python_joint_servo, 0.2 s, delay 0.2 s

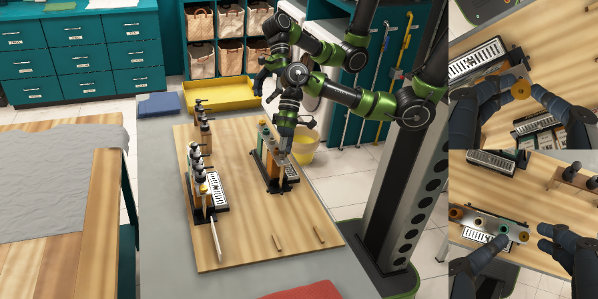R joints -4 0 121 44 -108 80, 493 -112 262, 40 10 -91, 39 -92 7, 36, tips 0 -27 146, 12 25 146, -12 25 146. L joints -25 6 102 -40 -100 -106, 494 110 175, 0 0 -100, 50 86 0, 17, tips 0 17 144, 12 -18 146, -12 -17 146. Torso joints 838. Base. Camera 856 943 835, -16 -79 -59, -98 21 -1
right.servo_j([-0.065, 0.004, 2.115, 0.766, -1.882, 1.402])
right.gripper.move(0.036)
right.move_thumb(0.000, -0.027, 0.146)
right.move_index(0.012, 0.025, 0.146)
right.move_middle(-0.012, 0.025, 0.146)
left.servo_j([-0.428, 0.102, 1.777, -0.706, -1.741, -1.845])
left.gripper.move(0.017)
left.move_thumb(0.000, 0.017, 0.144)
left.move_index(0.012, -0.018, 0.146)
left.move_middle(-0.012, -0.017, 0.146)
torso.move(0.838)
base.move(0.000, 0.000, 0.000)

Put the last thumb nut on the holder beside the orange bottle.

right.servo_j([-0.069, 0.003, 2.108, 0.769, -1.885, 1.389])
right.move_thumb(0.000, -0.028, 0.146)
right.move_index(0.012, 0.026, 0.146)
right.move_middle(-0.012, 0.026, 0.146)
left.servo_j([-0.437, 0.100, 1.774, -0.708, -1.745, -1.835])
left.gripper.move(0.002)
left.move_thumb(0.000, 0.010, 0.142)
left.move_index(0.012, -0.013, 0.145)
left.move_middle(-0.012, -0.011, 0.144)
